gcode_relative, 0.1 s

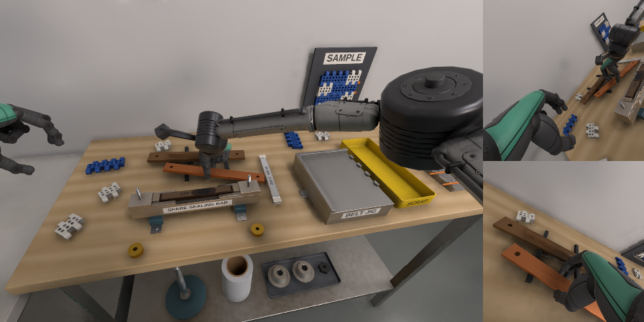R 630 -32 876, 1 8 -100, 97 -26 -1, 26, tips 15 26 124, 23 67 125, 6 67 126, -10 42 57, -22 42 51. L 534 271 1047, 30 -18 -94, -81 47 -35, 50, tips 15 -14 124, 24 -79 125, 6 -80 126, -10 -40 66, -21 -39 59. Base. Head -12 31. Camera 148 -18 1299, 76 -17 -63, -20 -98 3

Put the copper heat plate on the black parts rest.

T1 G91 G1 X0.4 Y2.9 Z-0.9 A0.0 B0.0 C0.7 S11.0
